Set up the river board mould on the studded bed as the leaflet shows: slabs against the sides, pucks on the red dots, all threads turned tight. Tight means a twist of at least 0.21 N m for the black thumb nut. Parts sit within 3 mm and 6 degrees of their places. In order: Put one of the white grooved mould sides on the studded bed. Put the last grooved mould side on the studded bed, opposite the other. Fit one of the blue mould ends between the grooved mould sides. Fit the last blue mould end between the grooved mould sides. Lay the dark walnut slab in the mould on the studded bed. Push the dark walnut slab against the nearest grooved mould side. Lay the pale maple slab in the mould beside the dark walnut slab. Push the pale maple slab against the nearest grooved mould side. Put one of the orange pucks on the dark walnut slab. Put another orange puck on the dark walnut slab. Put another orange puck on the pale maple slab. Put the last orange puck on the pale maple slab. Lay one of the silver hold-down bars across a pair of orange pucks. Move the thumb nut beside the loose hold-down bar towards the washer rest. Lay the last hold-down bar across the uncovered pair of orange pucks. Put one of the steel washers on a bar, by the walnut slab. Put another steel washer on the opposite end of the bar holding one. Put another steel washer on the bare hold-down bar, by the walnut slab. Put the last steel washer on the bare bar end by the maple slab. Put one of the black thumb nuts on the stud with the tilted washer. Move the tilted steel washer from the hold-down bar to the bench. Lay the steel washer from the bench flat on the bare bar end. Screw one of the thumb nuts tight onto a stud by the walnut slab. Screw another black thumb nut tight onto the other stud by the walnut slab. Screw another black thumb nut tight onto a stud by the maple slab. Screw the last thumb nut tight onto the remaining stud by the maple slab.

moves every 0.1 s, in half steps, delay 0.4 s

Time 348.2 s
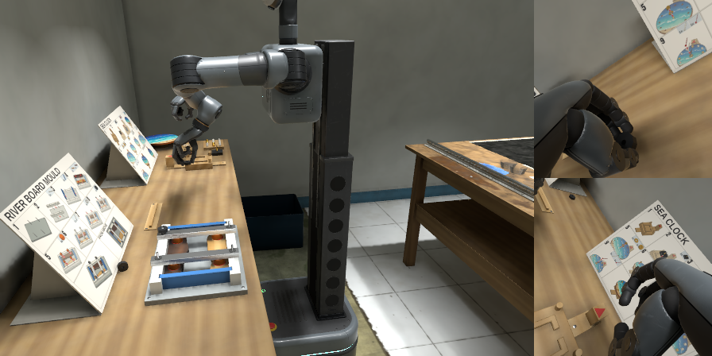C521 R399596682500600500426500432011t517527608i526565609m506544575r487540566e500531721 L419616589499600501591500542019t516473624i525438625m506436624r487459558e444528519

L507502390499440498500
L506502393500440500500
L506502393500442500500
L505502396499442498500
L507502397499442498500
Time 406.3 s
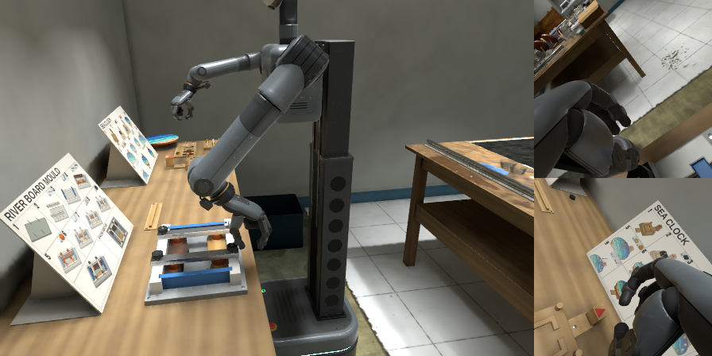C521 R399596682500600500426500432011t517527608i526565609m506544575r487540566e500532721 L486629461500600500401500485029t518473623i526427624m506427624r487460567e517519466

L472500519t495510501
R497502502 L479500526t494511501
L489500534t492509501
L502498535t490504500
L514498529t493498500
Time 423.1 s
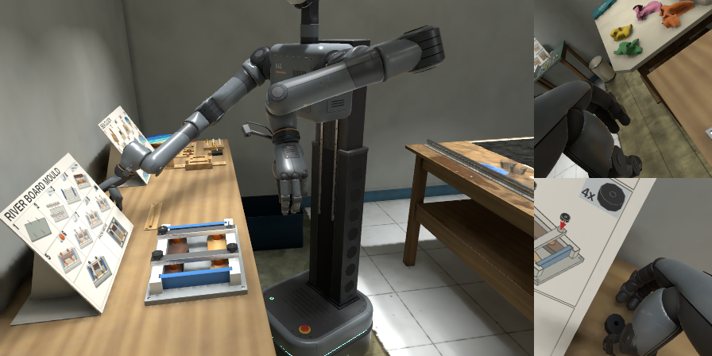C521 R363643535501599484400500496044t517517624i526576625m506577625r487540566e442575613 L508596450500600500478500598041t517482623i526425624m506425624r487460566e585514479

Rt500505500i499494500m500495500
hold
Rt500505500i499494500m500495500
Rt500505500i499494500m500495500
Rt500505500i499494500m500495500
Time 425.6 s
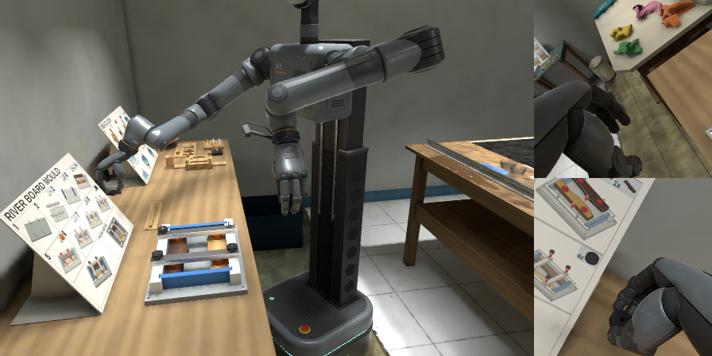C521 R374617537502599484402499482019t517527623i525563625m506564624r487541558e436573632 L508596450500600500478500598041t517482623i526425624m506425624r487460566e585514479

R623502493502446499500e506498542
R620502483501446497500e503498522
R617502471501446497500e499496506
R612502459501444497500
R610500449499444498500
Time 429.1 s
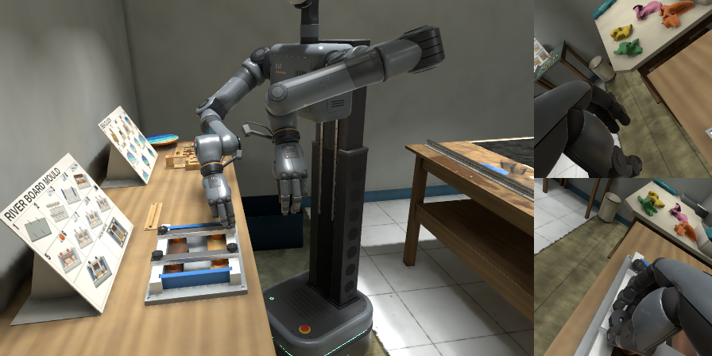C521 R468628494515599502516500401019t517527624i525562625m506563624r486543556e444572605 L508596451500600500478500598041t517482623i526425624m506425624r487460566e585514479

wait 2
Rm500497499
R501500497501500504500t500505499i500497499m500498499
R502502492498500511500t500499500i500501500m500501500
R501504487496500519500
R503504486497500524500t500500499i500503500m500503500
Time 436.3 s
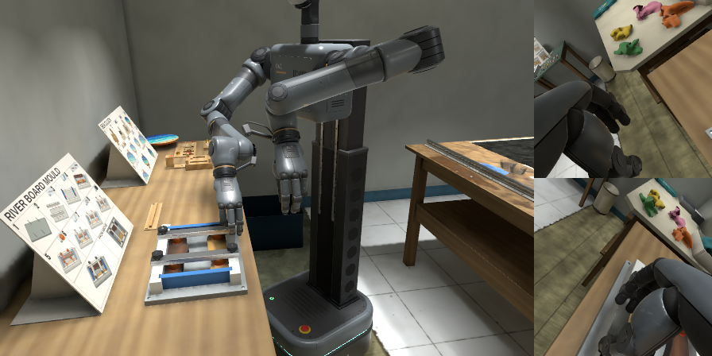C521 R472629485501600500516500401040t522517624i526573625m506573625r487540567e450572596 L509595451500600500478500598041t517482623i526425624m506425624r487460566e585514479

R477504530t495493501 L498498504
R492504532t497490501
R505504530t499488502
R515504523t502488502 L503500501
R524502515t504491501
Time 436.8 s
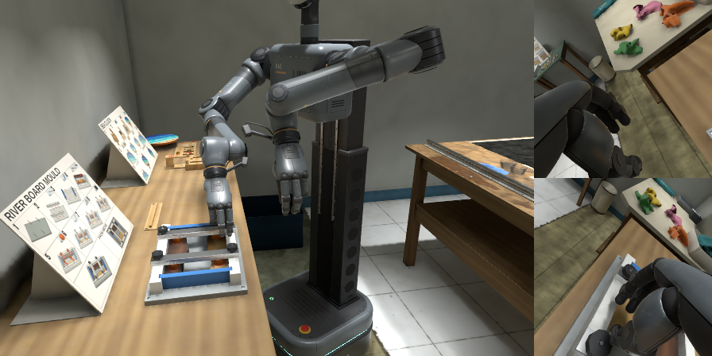C521 R465628486500600500516500401027t515530622i526573625m506573625r487540567e447571598 L508596450500600500478500598041t517482623i526425624m506425624r487460566e585514479

R529502507t505495501
R531500499t505499500
R524500489t504502500 L502500499
R516500480t503504500
R503500476t501506500
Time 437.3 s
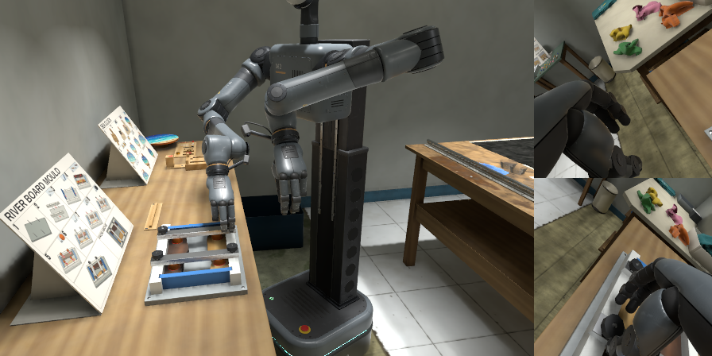C521 R468629491500600500515500401043t515513624i526573625m506573625r487540567e447574602 L508596451500600500478500598041t517482623i526425624m506425624r487460566e585514479

R497500473t500507499
R483500475t498509499
R474500479t497509499 L497500499
R464500493t494508499
R462502508t493503500
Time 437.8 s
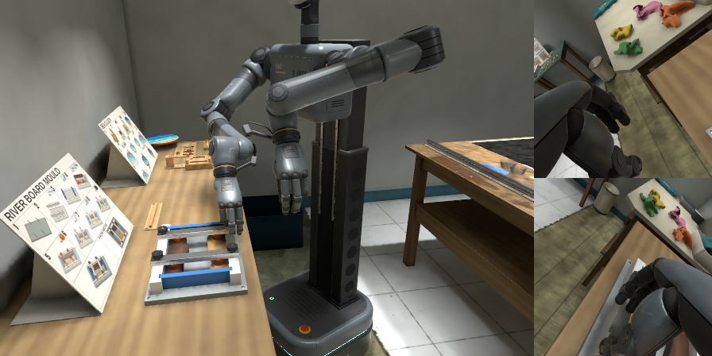C521 R473629486500600500516500401043t521514624i526573625m506573625r487540567e450573597 L509596451500600500478500598041t517482623i526425624m506425624r487460566e586514479

R468504521t494498500
R478504529t495494501e479498526
R490504533t496490501
R504504531t499487502
R517504525t501488502
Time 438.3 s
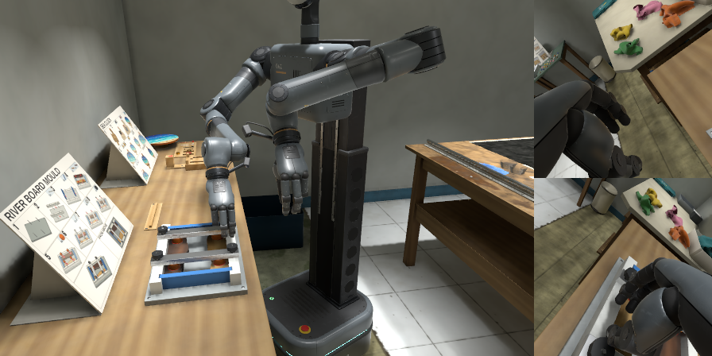C521 R466629485500600500516500401027t517529622i526573625m506573625r487540567e449572597 L508596450500600500478500598041t517482623i526425624m506425624r487460566e585514479

R523502516t503491501
R518502510t505495501
Rt505499500
Rt504501500 L502500499
Rt501504500
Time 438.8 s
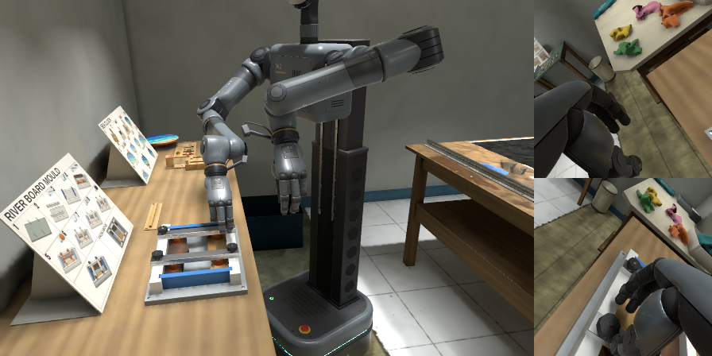C521 R467629491500600500516500401041t512516624i526573625m506573625r487540567e446573602 L508596451500600500478500598041t517482623i526425624m506425624r487460566e585514479

R500500500t501505500
R509500499t500506500
R521500496t500506499
R524500486t501507499
R521498477t502508499
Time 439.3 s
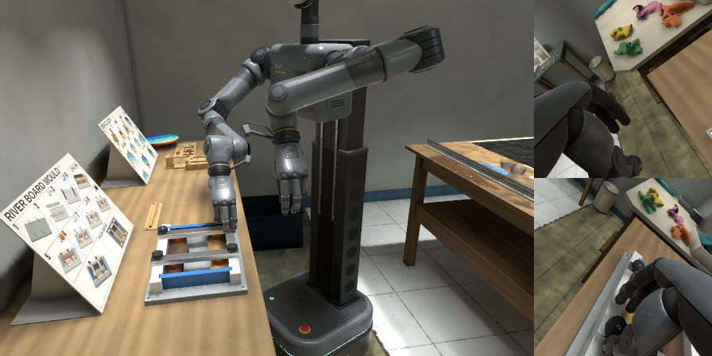C521 R468629491500600500516500401041t517515624i526573625m506573625r487540567e446573602 L508596451500600500478500598041t517482623i526425624m506425624r487460566e585514479

R510498472t502510499
R499500469t500511499
R484500472t498510499
R472500480t497507499
R465500494t496503500
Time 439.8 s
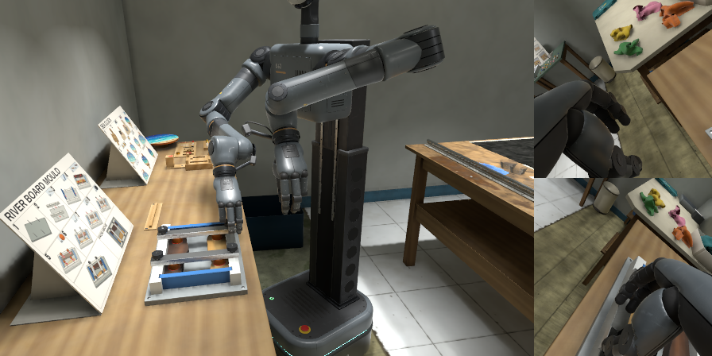C521 R473629488501600500516500401041t519516624i526573625m506573625r487540567e449573598 L509595451500600500478500598041t517482623i526425624m506425624r487460566e585514479

R468502507t496498500
R474502519t497495501 L497498502
R482502527t497492501
R494504530t498488502
R504504531t499485502 L501500502
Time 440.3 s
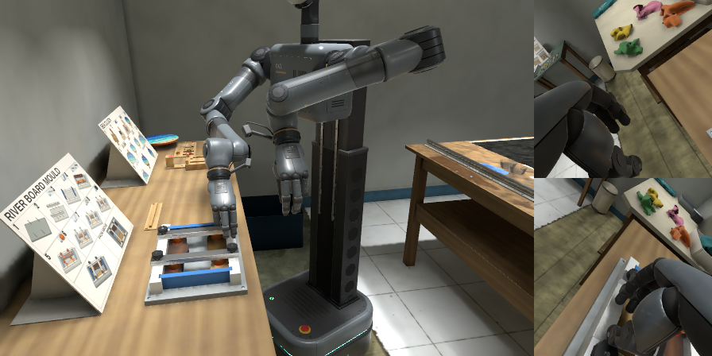C521 R467629484501600500516500401027t518529622i526573625m506573625r487540567e449571595 L509596450500600500478500598041t517482623i526425624m506425624r487460566e586514479

R516504528t501481503 L502498503
R525506524t503478503
R533506517t505476503
R538506511t509474503
R541506504t513472503
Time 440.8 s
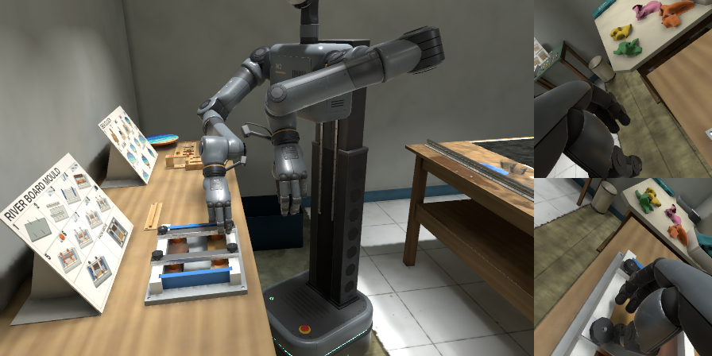C521 R465629489500600499516499401024t511532621i526573625m506573625r487540567e446573601 L508596450500600501478500598041t517482623i526425624m506425624r487460566e585514479

R541508497t517473503
R538508492t521475502 L508496504
R531508489t524478502
R518508488t527483502 L509496503
R508508490t526489502
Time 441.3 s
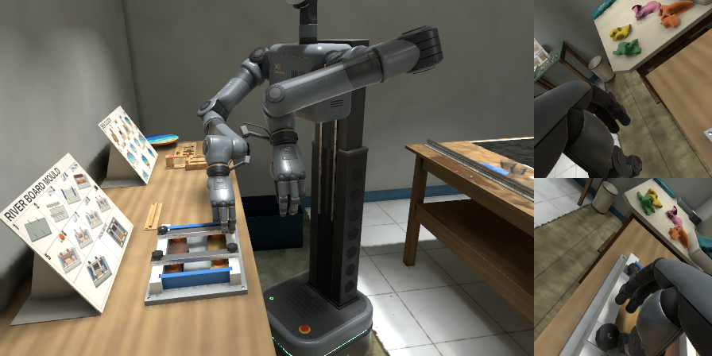C521 R468628487499600499516500401035t503521621i526573625m506573625r487540567e448573599 L507596450501600501478500598041t517482623i526425624m506425624r487460566e585514479

R501508502t522495501
R496508512t521500501
R495508522t518503501
R498508530t515503500 L499498503
R506508534t513500500e487512530
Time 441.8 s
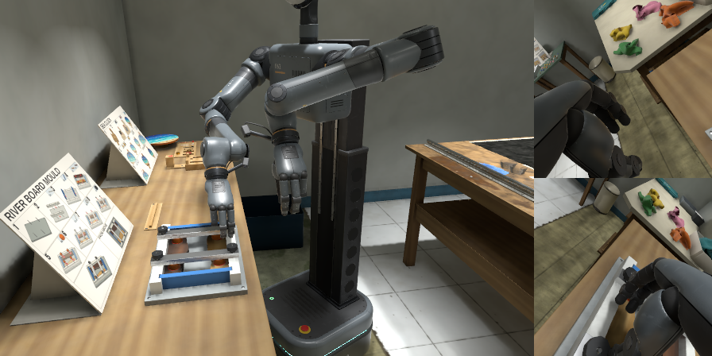C521 R466628483499600500518501402050t512507623i526573625m506573625r487540567e450571595 L508596450500600500478500598041t517482623i526425624m506425624r487460566e586514479

R516508535t511496500e488512529
R523508535 L502498503
R530508535t510486502
R531506537t510481502
R533506536t512477503
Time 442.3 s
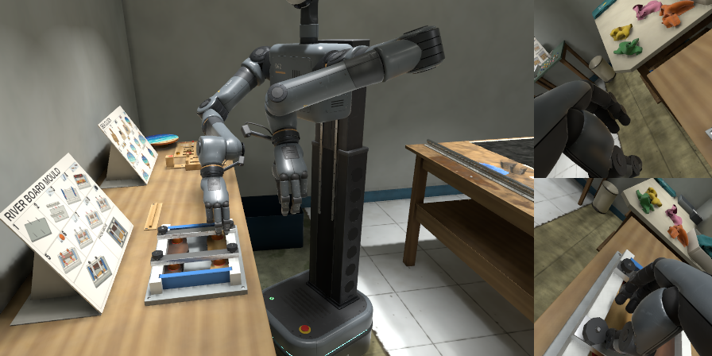C521 R463628488499600500517500401030t519527622i526573625m506573625r487540567e446571600 L508596450500600501478500598041t517482623i526425624m506425624r487460566e586514479

Rt513480501
Rt496500500
Rt491509500
R496502498t490511500
R498500501
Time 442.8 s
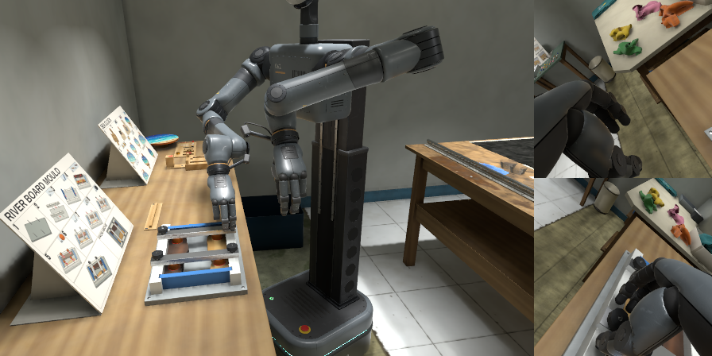C521 R468629495500600500516500401047t528510624i526573625m506573625r487540567e445574605 L509595451500600500478500598041t517482623i526425624m506425624r487460566e585514479

Ri500497500m500497500
Rt499506500i499495500m500495500
Ri499495500m500494500
Rt500506500i499494500m500494500
Rt500506500i499494500m500494500
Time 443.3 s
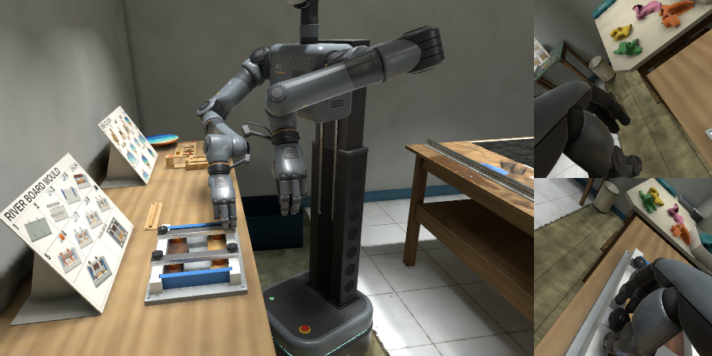C521 R468629495500600500516500401036t517520624i526573625m506572625r487540567e445574605 L508596451500600500478500598041t517482623i526425624m506425624r487460566e585514479

Rt500506500i499494500m500494500
Rt500501499i499494499m500500499
Rt501515495i499492497m500492496r500500499
Rt503530489i499486495m500485493r500500497
Rt505540481i498480492m500479490
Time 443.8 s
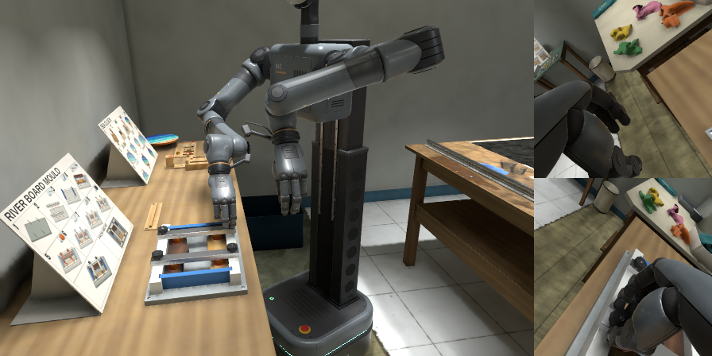C521 R468629494500600500516500401021t517527624i525565625m506565626r487540567e445574605 L508596450500600500478500598041t517482623i526425624m506425624r487460566e585514479

Rt504533486i499484494m500483492r500500497
R500498500500508500500t503528489i499486495m500486494r500500497
R500498500500516500500m500485494r500500497
R500498500500526500500t504529489r500500497
R499498498500534500500
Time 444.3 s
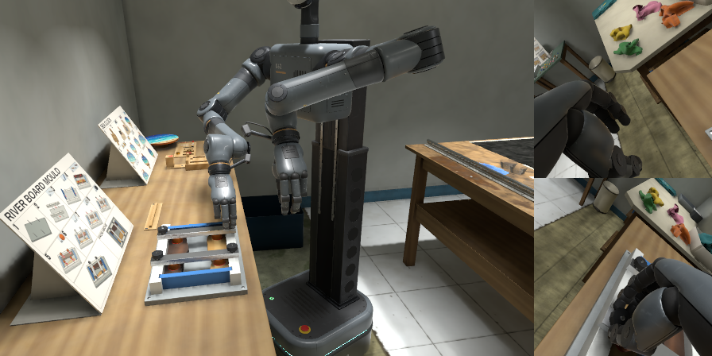C521 R468629495500600500516500401017t517530623i525563625m506564624r487540563e445574605 L508596451500600500478500598041t517482623i526425624m506425624r487460566e585514479

R499498498500536500500t506530488i499485495m500483493r500501497
R497498499498536501500t508534485i499483493m500481491
R497498499498538501500t510538483i499482493m500479490 L500500500
R497498499500536500500t511538482r500501499
R496496501500528500500
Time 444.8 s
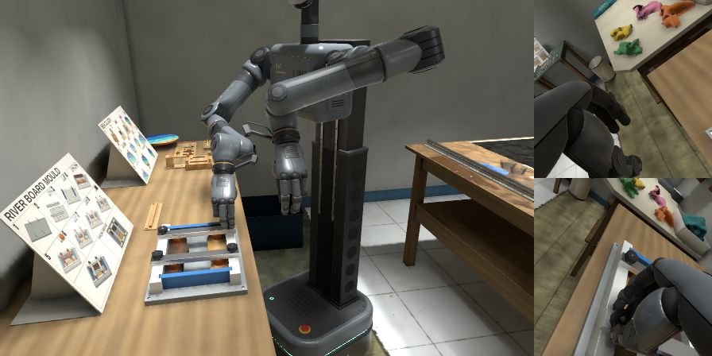C521 R468629495501600500491500400017t513530623i525562624m506564625r487540559e449579606 L508596451500600500478500598041t517482623i526425624m506425624r487460566e585514479

R496496501500520500500t513538482r500501499
R496496501501514502500
R496496501501514502500
R496496501500514500500
R496496501500514500500t514538481m500479489
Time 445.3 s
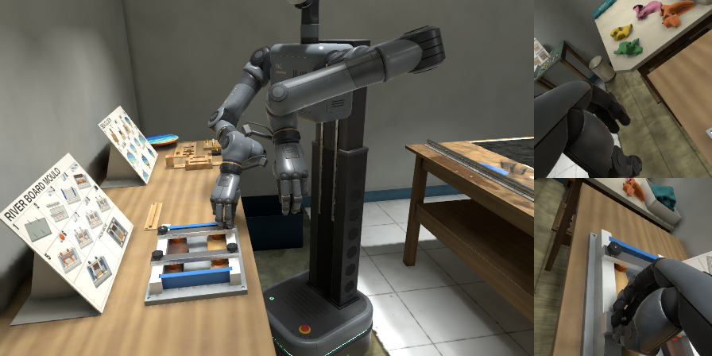C521 R468629494501600500464500407017t511530623i525562624m506564625r487542557e455584605 L509596450500600500478500598041t517482623i526425624m506425624r487460566e585514479

R496496501500514500500e503498493
R496496501500514500500
R496496501500514500500
R498500501500498500500t514539482i498482493
R498500501500494500500
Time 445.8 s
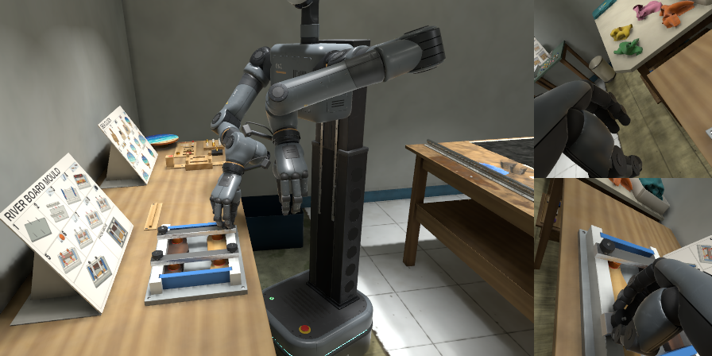C521 R468630494501600500454500411017t512530623i525562624m506564625r486542556e457584604 L508596450500600500478500598041t517482623i526425624m506425624r487460566e585514479

hold
Rt514539481
hold
Rt512534485i499484494m500483492
Rt505515496i499493498m500492497
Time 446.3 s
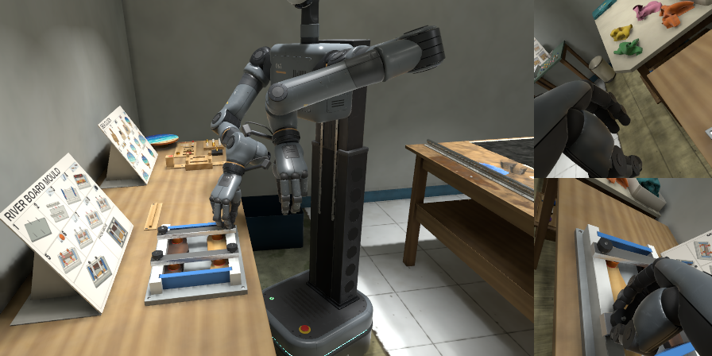C521 R468630494501600500453500412017t514530623i525562624m506564624r486542556e457584604 L508596451500600500478500598041t517482623i526425624m506425624r487460566e585514479

Rt499500500i500501500m500501500
Rt499499500i500501500
Rt500499500i500502500m500501500
Rt501499500i500502500m500501500
R501500502t501496500i500504500m500504500r500500501
Rt503490500i501510500m500509500r500499505
Ri501511500r500499505
Rt502496500i501506500r500499505
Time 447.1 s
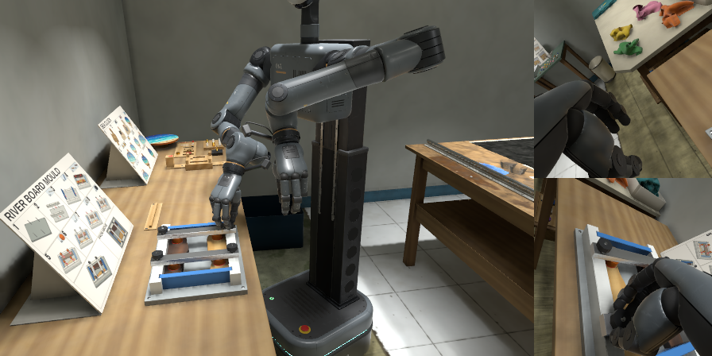C521 R468629494501600500452500412023t513526623i525565625m506566625r486542556e457584604 L508596450500600500478500598041t517482623i526425624m506425624r487460566e585514479

Ri500501500r500499505
Rr500499505
R500498500
R499476503
R497450507
